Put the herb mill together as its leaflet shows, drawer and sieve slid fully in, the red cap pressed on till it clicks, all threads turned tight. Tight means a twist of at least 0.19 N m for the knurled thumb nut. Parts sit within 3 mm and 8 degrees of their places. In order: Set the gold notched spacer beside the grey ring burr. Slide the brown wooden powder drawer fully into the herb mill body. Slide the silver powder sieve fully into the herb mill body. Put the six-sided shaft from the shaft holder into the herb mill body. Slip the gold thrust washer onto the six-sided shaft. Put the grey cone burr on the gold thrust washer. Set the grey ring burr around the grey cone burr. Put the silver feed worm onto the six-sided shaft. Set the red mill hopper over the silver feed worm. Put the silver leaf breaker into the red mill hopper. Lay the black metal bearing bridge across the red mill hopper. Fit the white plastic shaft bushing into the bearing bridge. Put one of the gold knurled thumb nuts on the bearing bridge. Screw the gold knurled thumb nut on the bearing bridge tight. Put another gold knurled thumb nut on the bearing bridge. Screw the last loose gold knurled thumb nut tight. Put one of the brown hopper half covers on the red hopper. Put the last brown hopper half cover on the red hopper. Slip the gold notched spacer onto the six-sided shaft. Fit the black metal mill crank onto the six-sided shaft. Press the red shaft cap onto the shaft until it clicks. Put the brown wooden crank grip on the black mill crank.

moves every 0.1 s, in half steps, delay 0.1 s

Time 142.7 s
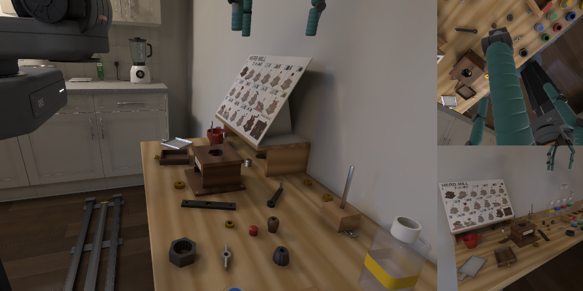C520 R519492359500600499532500405128e460414357

hold
R501500503
R504502509500498500500
R510508523500496500500
R517514540500492500500e520506510
R522518558500488500500e527508514
R522522575500486500500e529510522
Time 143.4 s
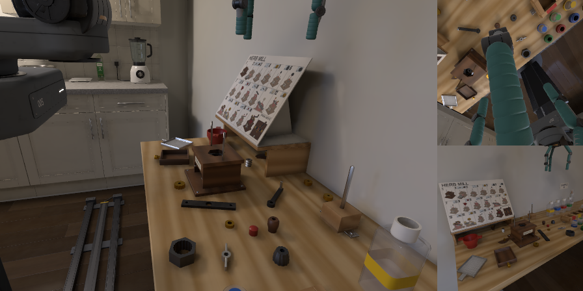C520 R521493364500600499535500406128e463415359

R520528591500484500500e532514530
R514534608501482498500e532518539
R507540623501480498500e529520549
R495544637503478499500e526524558
R480550647503478499500e520526566
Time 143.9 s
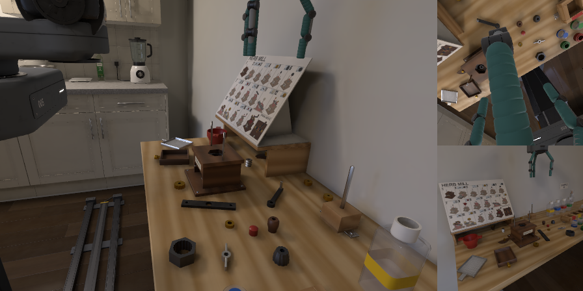C520 R526502390499600498549499413128e472420369

R462554652503476499500e511530571
R444556653504476497500e499534576
R427558647504476497500e486536576
R413558638503478499500e478536574
R401558627504478500500e471536570
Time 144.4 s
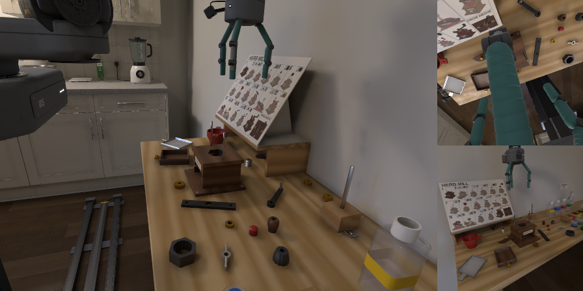C520 R514517430500600498567498426128e475429389

R395558612504480500500e463538562
R395554594504482500500e460536556
R403546574504484500500e461530545
R411540560504486502500e463526537
R426534543502488501500e467522528
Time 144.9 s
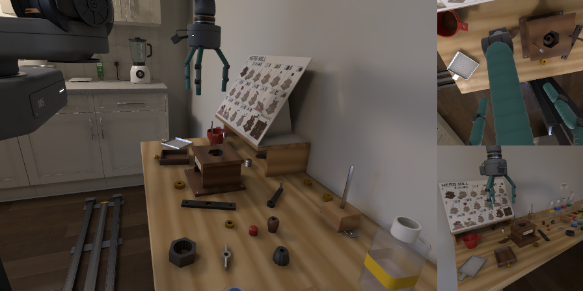C520 R488532458500600499579499439128e465439407

R444526530502492501500e475516518
R464514517502494501500e484510510
R483506507
R497500501502500501500
hold
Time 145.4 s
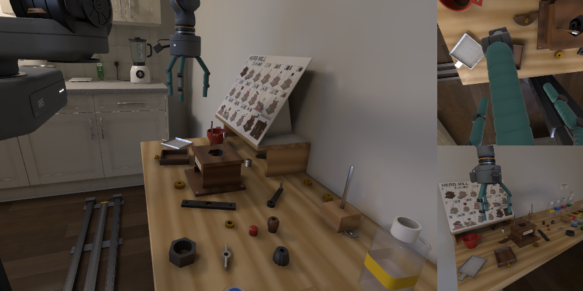C520 R474538465500600499583499445128e459443413

R500500500
hold
R500504500
R500514500e501514498
R500526500e501528498
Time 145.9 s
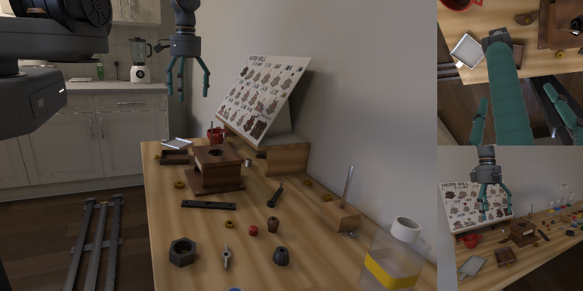C520 R474538465500600500583500444128e459443412

R500538500e500534500
R502544501e501538503
R500546500e500542500
R500544500e500542500
R500538500e498538499
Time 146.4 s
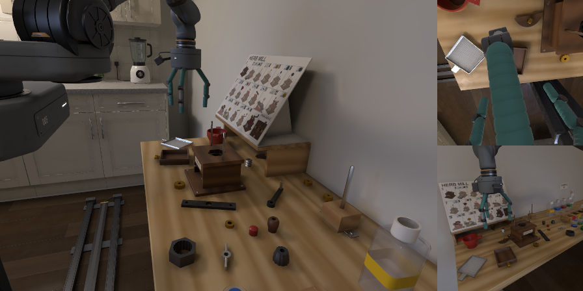C520 R474548465500600500583500444128e459453412

R500540500e500542500
R500542500e500542500
R500542500e500542500
R500540500e500540500
R500538500e499540497
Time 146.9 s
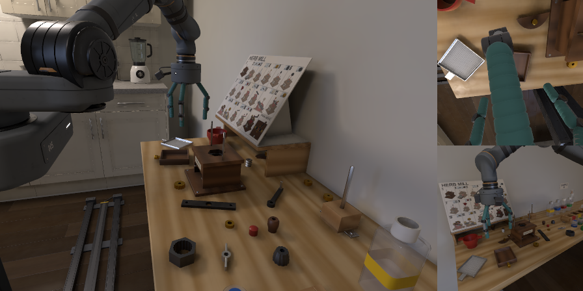C520 R475559465500600500583500444128e459464412

R500542500e500542500
R500540500e500540500
R500540500e500540500
R500540500e499540497
R500536500e499540497
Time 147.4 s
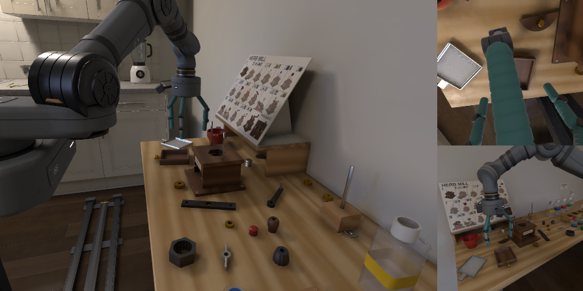C520 R474571465500600500583500444128e459475412

R500528500e499536497
R500514500
hold
hold
hold
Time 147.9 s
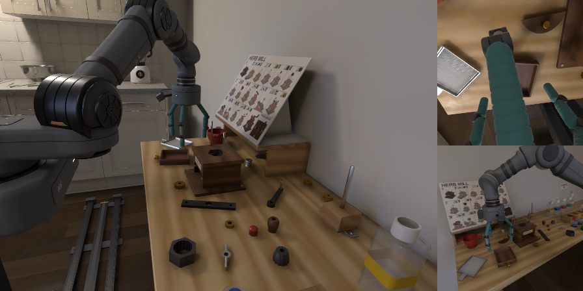C520 R475576465500600500583500444128e459482412

hold
R500478500500500500460
R500450500500500500460
R500422500500500500460
R500402500500500500460
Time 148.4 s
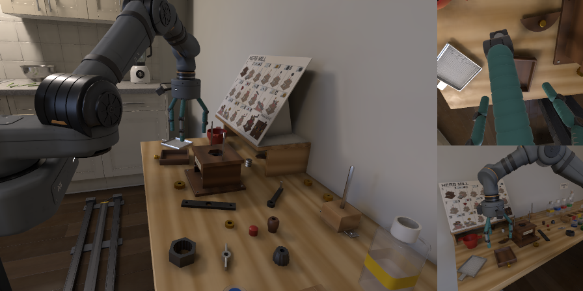C520 R474569465500600500583500444120e459480411

R498390499500500500460
R500386496498500499460
R499394479497502501460
R500406462497508501460
R503430437498530499462
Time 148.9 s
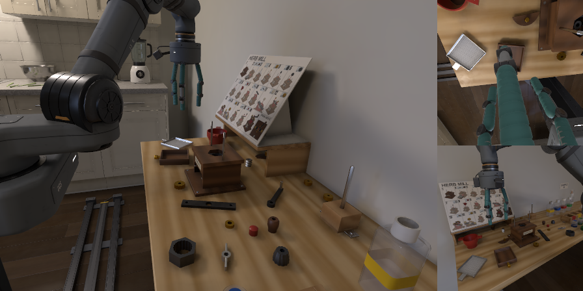C520 R474540462500600501582501443076e456469407

R503458416498554499500
R504480396497562501500
R503494385499564502500
R502500382499564502500
R503502380497564501500
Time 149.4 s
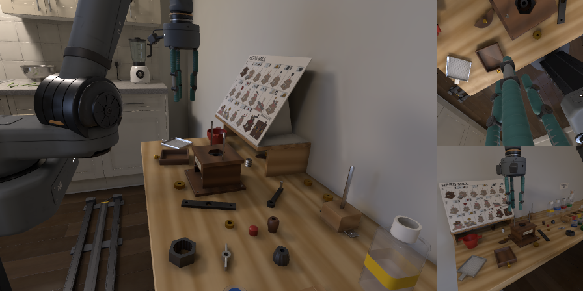C520 R475532437501600501545501410043e454458384

R502514391496564503500
R503534407496562503500
R503562429499540502500e499500445
R501586451499516502500
R501602471
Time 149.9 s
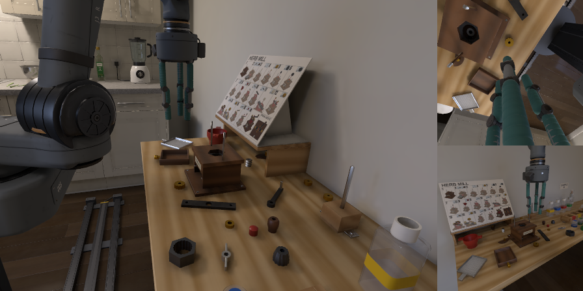C520 R476542412501600501498501400043e451453361

R502612492
R502616501500500500500
R500614500
R500600500501500498500
R500584500
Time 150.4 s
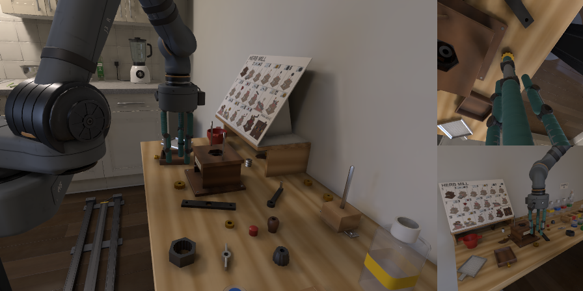C520 R476572410500600499497499400043e457458369

R499558502
R502532501
R502514501
hold
hold
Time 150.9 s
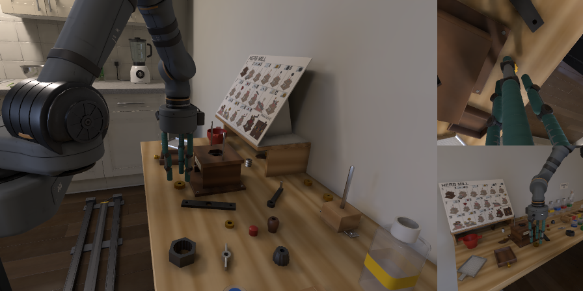C520 R476583410500600500497500400043e460464376

hold
R500514500
R500526500500498500500
R500528500
R500522500
R500514500
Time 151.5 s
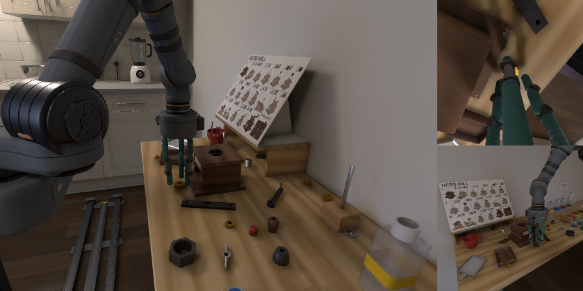C520 R476587410500600500498500400043e461466379

R500504500
hold
hold
R500500500500500500460
R500500500500500500460
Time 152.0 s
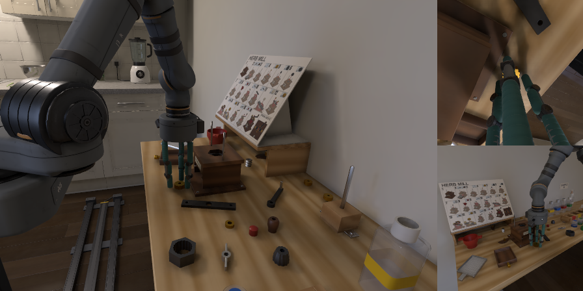C520 R476589410500600500498500400043e462467380

R500500500500500500460
hold
hold
hold
hold
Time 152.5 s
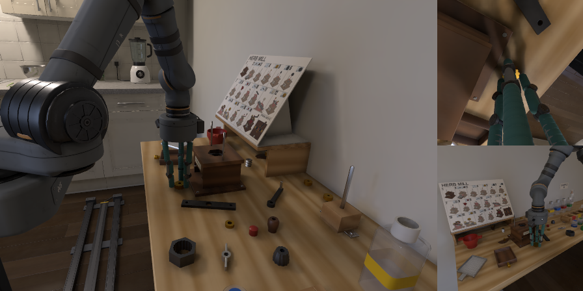C520 R476589410500600500498500400033e462467380

hold
R502476496
R505454487
R521464450
R538488414
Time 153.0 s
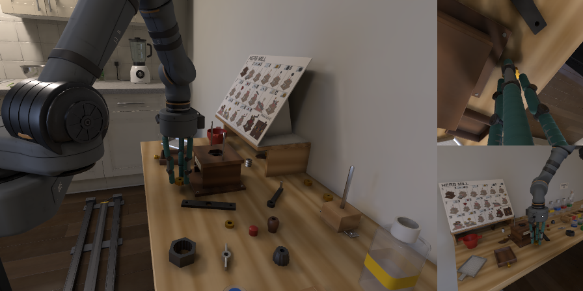C520 R476584409500600500498500400032e460464376

R548502394
R549506388
R548508390
R547508391
R544506401e514506433
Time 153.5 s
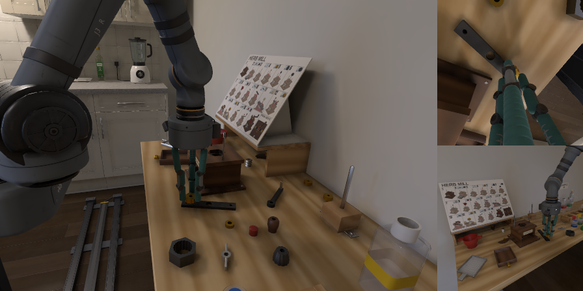C520 R488584382500600500498500400028e465461357

R536504417e511506445
R525504443
R515502467
R507500486
hold
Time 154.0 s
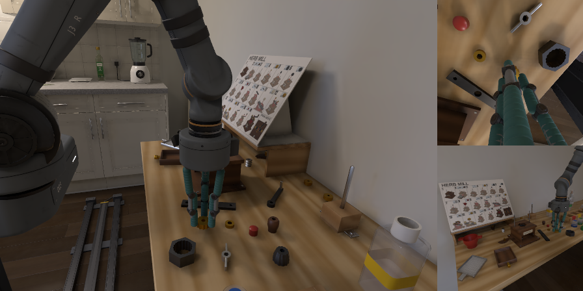C520 R496585363500600500498500400028e469462345

R500500500
hold
hold
hold
R500502500500516500500
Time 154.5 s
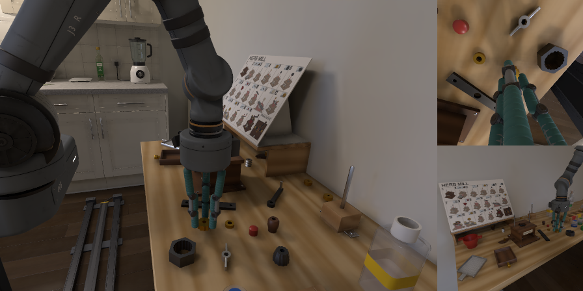C520 R496585362500600500498500400028e469462345

R500504500500532500500
R499506502500536500500
R499506502500536500500
R500506500500536500500
R498506499500536500500
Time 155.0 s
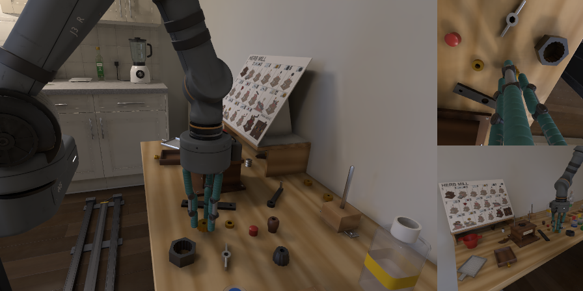C520 R496586362500600500473500404028e470463345

R498506499500536500500
R500504500500536500500
R500506500500528500500
R500508500498516499500
R500506500498508499500
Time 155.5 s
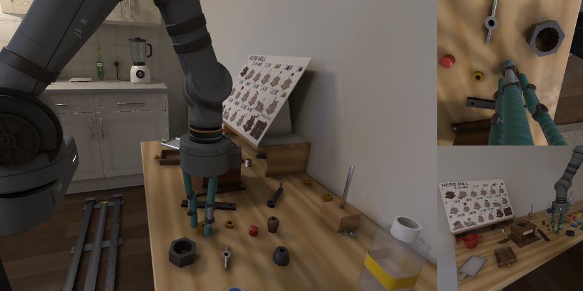C520 R496588362500600500444500417028e471463346

hold
hold
R500500500502500501514
hold
R500500500500500500500
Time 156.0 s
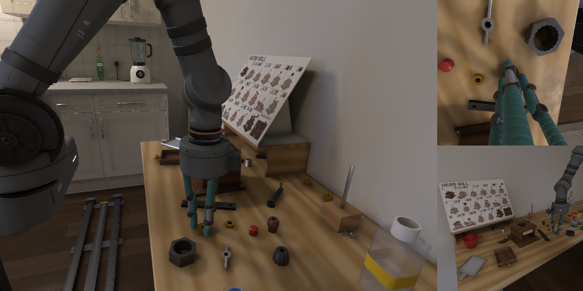C520 R496589362500600499441500420028e471464347

hold
hold
hold
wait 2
R495478509500494500500
R491460522500486500476
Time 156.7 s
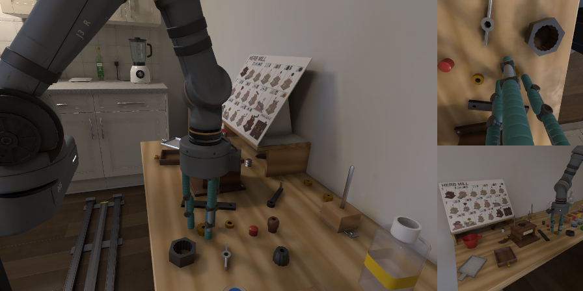C520 R496589362500600499441500420042e471464347

R477470553500466500500
R462488582500444500500
R457496597500434500500
R456498599499434502500
R456498599499434502500
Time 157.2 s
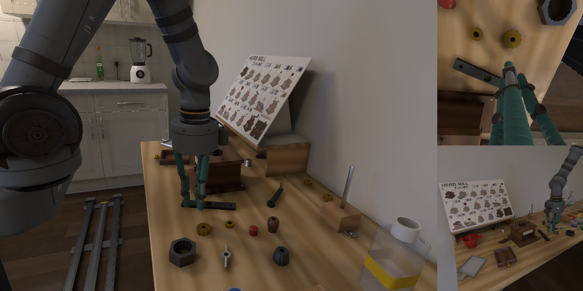C520 R489583378501600500475500403019e465460355

R456498599502432501500
R456496599502432501500
R456496599502434501500
R455496601502434501500
R456498599502434501500
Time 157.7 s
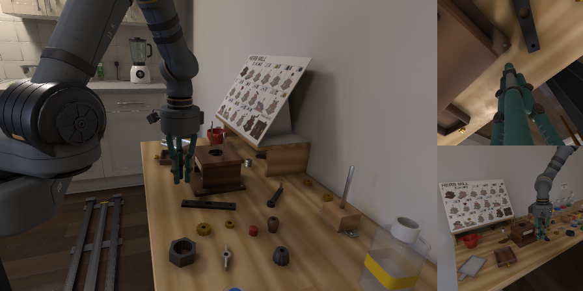C520 R477582405500600499538499407018e460462373

R457498597502434501500
R457496597500434500500
R456496599500434500500
R456498599502434501500
R456498599502432501500
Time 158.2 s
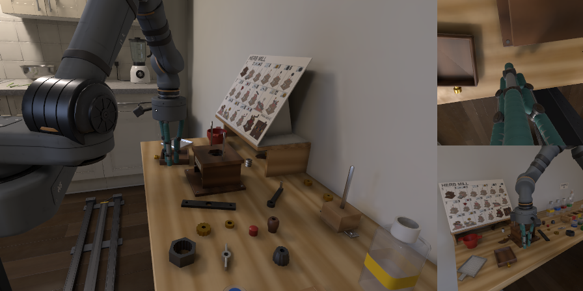C520 R465581432500600499585499447018e455466392

R458496595502434501500
R460496590503440499500
R464498578503448499500
R476500555502462501500
R486500531502478501500
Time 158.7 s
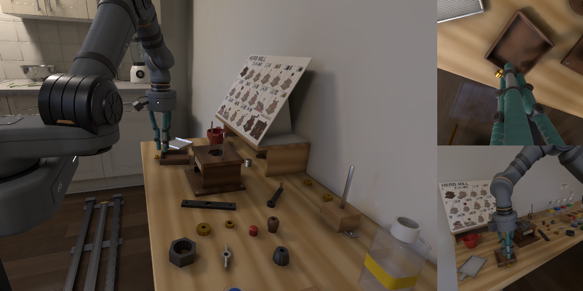C520 R454580457500600499600500503018e448472409

R495500513503490499500
Re500508496
hold
hold
R501516498499500502500
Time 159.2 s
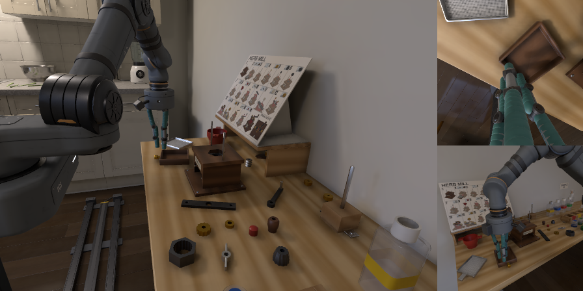C520 R452580461500600500599500513018e447475412

R501534498499498502500
R503538499
R501530498
R500516500
hold
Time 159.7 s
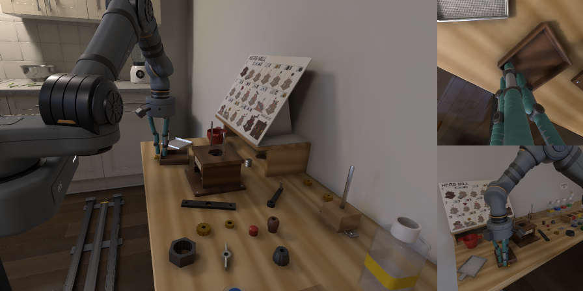C520 R453587461500600500599501514018e448478414

hold
hold
R500500500500500500482
hold
hold
hold
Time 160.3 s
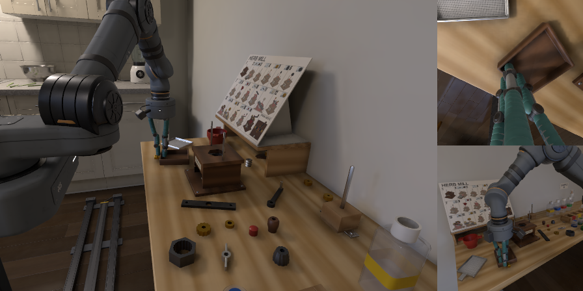C520 R453588461500600500599500514013e448479414

hold
hold
hold
hold
hold
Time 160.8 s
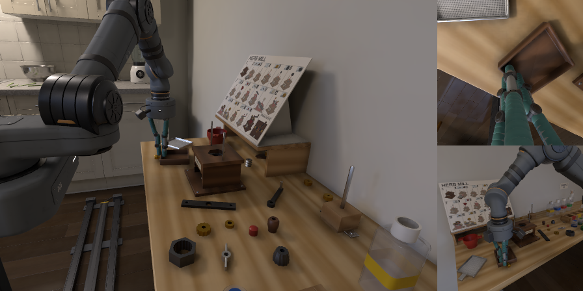C520 R453588461500600500599500514010e448479414

hold
R501472498
R501444494
R503418477500496500500
R506406458499492502500
R511404438498492504500
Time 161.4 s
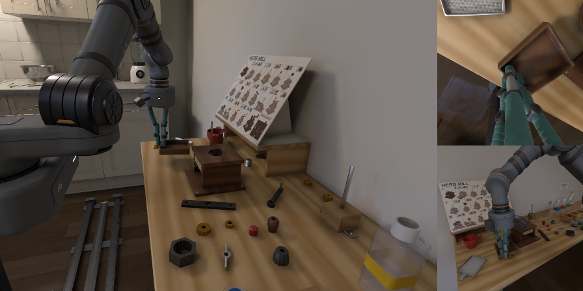C520 R453575458499600501599500516010e448472409

R516416421496490503500
R517438401497488501500
R519464388497488501500
R520488382496488503500
R522512383495488504500
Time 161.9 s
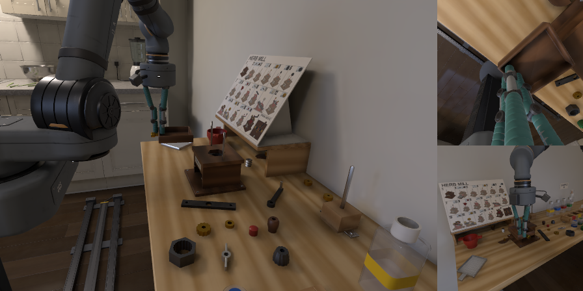C520 R458558433498600501597502526010e449458383

R519546397496488503500
R514574420496488503500
R509590453497490501500
R504588479499492502500
R501568494500494500500
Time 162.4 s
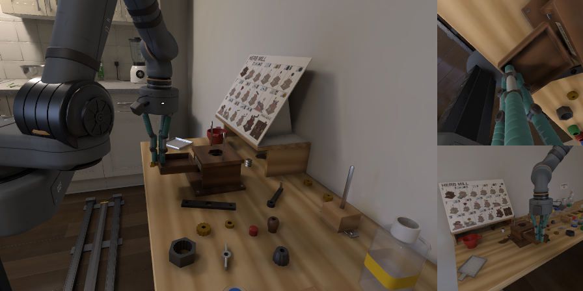C520 R461575412495600498593505536010e452458373

R501542498500496500500
R500518500
hold
hold
hold
R501506498502498496500
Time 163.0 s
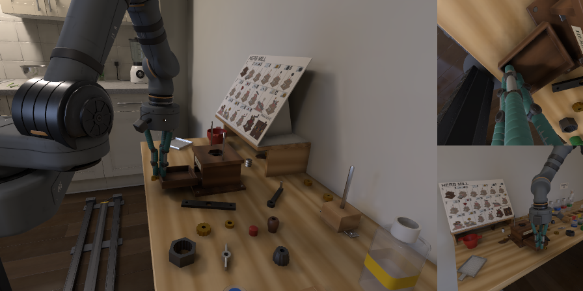C520 R461583412495600498592505538010e455462379

R503510499
R506508501502498496500
R512504504
R514502503
R514500503
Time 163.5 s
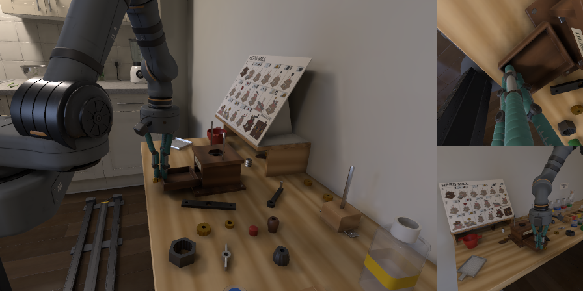C520 R463584412497600499592503540010e455462380

R510500498
R505500494
hold
hold
hold
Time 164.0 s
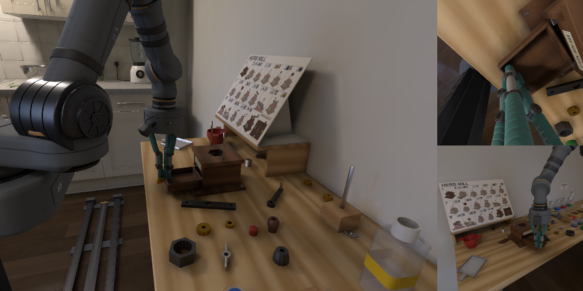C520 R465584412497600499592503540010e456463380

R503500499
R504500500
R508500502
R510500503
hold
hold
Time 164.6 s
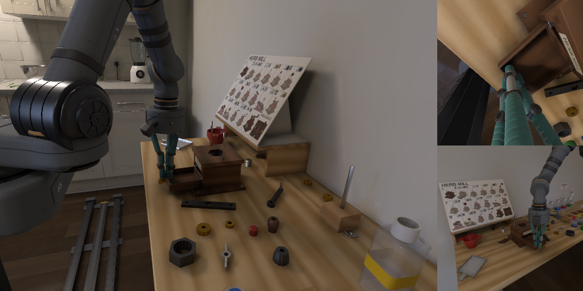C520 R466585412497600499592503540010e457463380

hold
R507502508502508496500
R514504516504512493500
R522504518502512492500
R527504518503508495500
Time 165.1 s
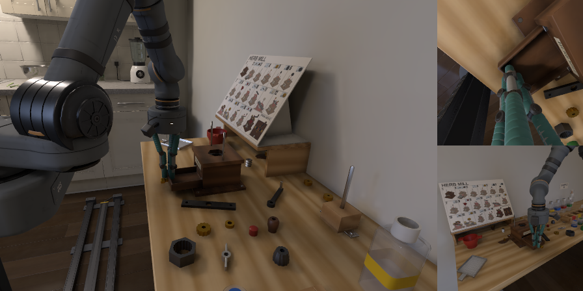C520 R468585414500600500593500536010e457464381

R534502517502504496500
R540500514
R537498512
R529498510
R517500506
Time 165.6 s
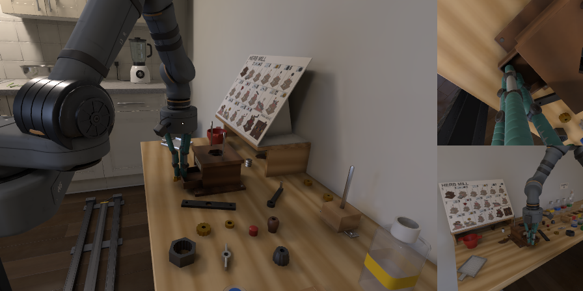C520 R477586418502600501595498532010e461466383

hold
hold
hold
R500500500502500501510
hold
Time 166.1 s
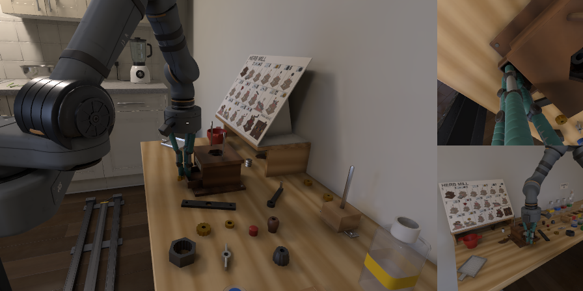C520 R479586419502600501595498532010e462466384

hold
hold
hold
hold
R495482497
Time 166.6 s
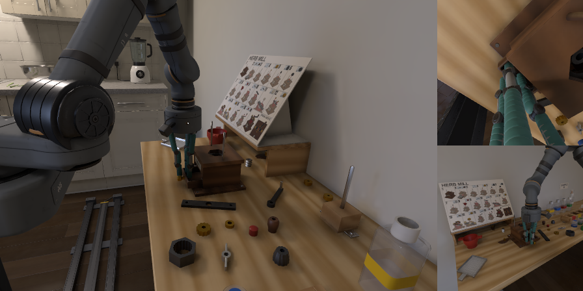C520 R479586419502600501595498532020e462466384

R487466491500500500480
R469476477
R453498465
R452514466
R463522472
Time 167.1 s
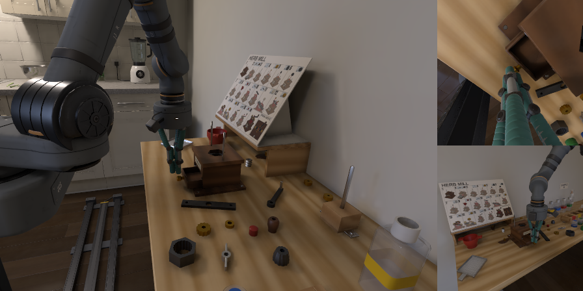C520 R471582413502600502595497532002e458462378

R481528484
R497528496e505516512
R504516502e506516505
R502504501
hold
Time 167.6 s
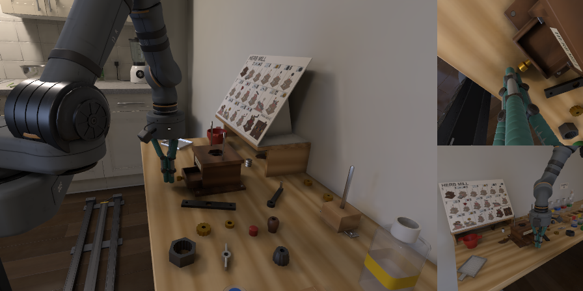C520 R468587411502600501595498532002e456464379

hold
R517500506
R533500510
R538500513
R538500513
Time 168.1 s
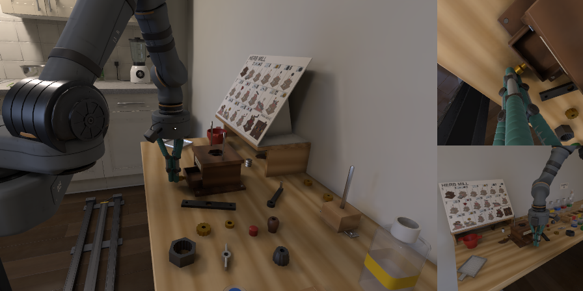C520 R473587412501600501595498532002e459465380

R534500513
R527500509
R520500506
R513500505
R507500504
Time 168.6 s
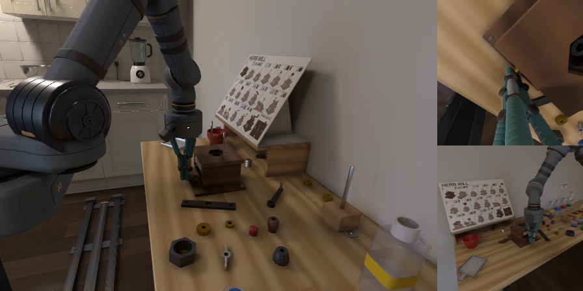C520 R480587415501600501595498532002e463467381

hold
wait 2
R502500501
R504500502
hold
hold
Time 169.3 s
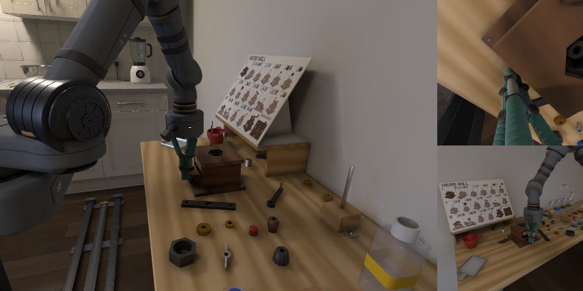C520 R481587415501600501595498532002e463467382

R487488495
R471472492
R462452500498504499500
R463442524498508499532
R465466563499516502500
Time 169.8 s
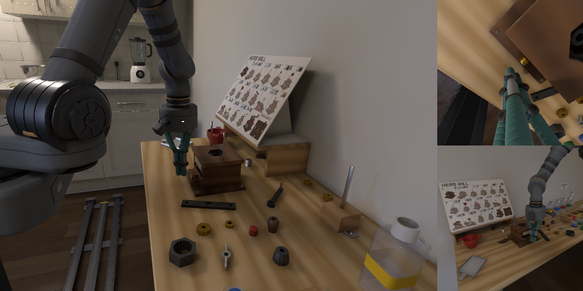C520 R476581414502600502595497531002e459463378

R468494594498526504500
R466508611498530504500
R465508612499530502500
R466508609500530500500
R466508611502530501500
